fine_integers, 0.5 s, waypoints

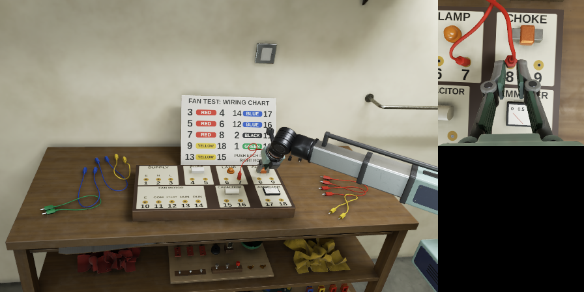R 621 560 117, 58 4 -81, 7 -100 0, 14. Base. Camera -572 987 884, 86 -18 -49, -15 -98 9
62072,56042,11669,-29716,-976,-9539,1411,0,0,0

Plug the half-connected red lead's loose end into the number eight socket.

62344,55993,10330,-29681,-1016,-9603,23,4,15,1
